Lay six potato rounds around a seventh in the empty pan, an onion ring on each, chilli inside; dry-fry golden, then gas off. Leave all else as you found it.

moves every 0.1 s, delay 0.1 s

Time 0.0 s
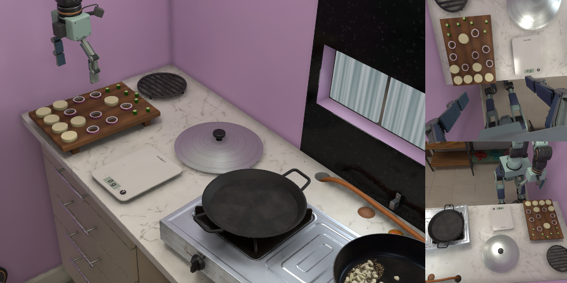C534 R409704627500600500575500434138e344621568

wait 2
R500501500e501497500
Re501493501
Re501490502
Re502488502
Re503485502
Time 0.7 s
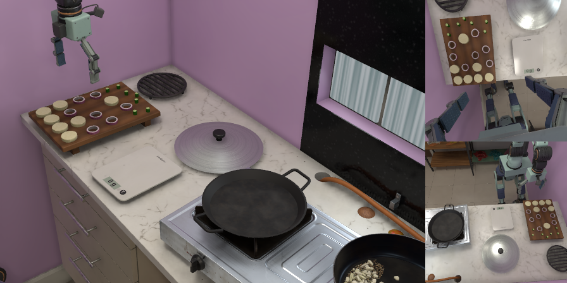C534 R409704627500600500575500434138e344618569

Re503483502
Re503482503
Re504482503
Re504482503
Re504482504
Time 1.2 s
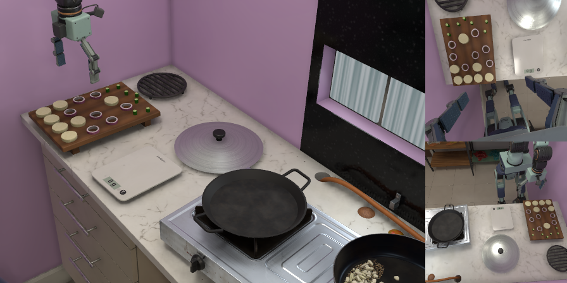C534 R409704627500600500575500434138e346609570

Re505482504
Re505482504
Re504485504
Re504487503
R500499500e503489502
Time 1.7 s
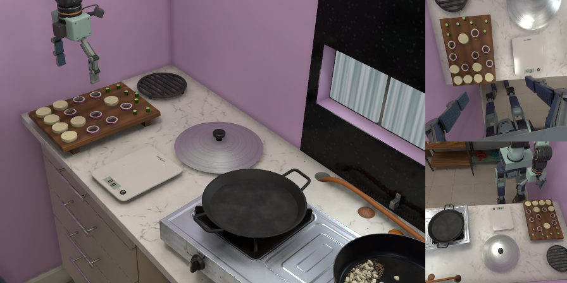C534 R409704627500600500575500434138e349600573

Re502492502
hold
hold
hold
hold
hold
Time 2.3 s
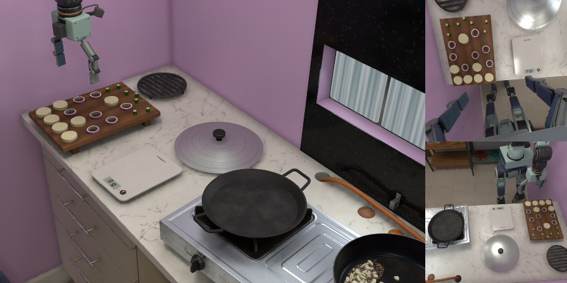C534 R409704627500600500575500434138e350596573

B501497498
B504491494
B507485489
B510479484
B513474480
B514470478
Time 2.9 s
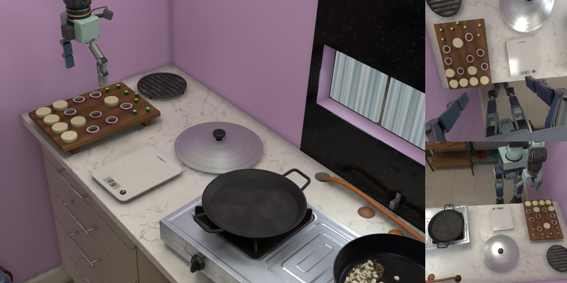C534 R417704622501600500573499431138e357596570

B515467476
B515465474
B515466474
B515468476
B514471478
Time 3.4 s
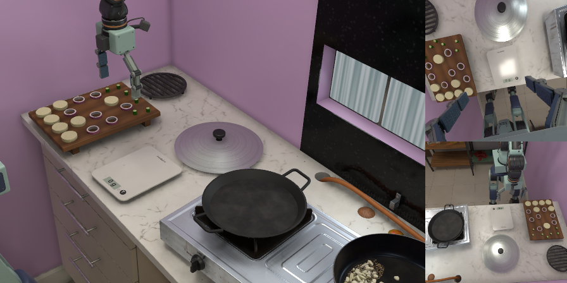C534 R443704606500600500566500425138e378596561

B512474480
B510478483
B508484488
B505491493
hold
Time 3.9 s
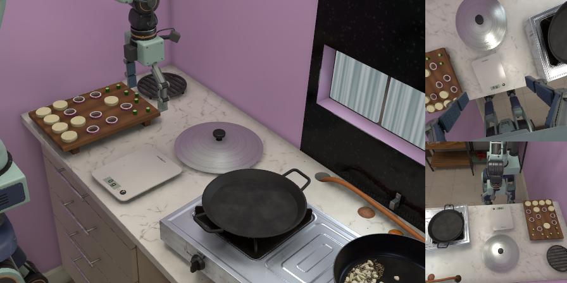C534 R461704593500600500560500420138e393596552

hold
hold
hold
hold
R494500507500499500500
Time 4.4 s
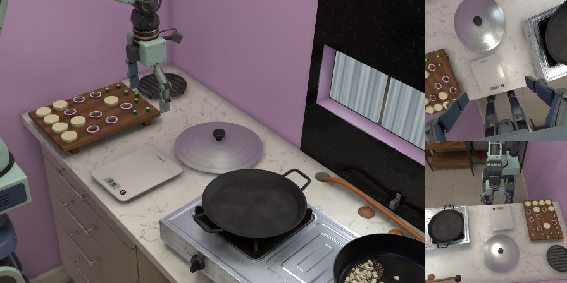C534 R462704593500600500560500420138e393596552

R488501516501498499500
R481502526501497499500
R476501532501497499500
R472502538502496498500
R469502542503494498500
